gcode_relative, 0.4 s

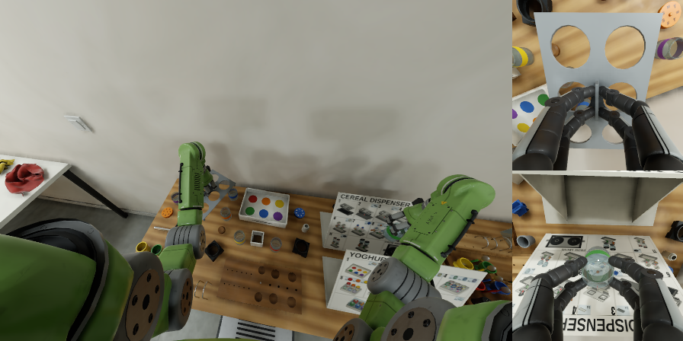R 431 -478 251, 0 0 -100, -5 100 0, 30, tips 19 -22 146, 18 24 147, -18 24 147, -18 -24 147. L 522 318 181, 1 0 -100, 43 90 0, 0, tips 18 6 146, 18 -9 146, -18 -9 146, -18 7 146. Base. Camera 110 12 876, 63 10 -77, 16 -99 0

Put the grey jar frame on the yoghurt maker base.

T1 G91 G1 X0.0 Y-0.3 Z-0.2 A0.0 B0.0 C0.0 S14.6
T2 G91 G1 X-3.5 Y-74.4 Z17.8 A0.2 B-0.1 C-15.5 S0.0
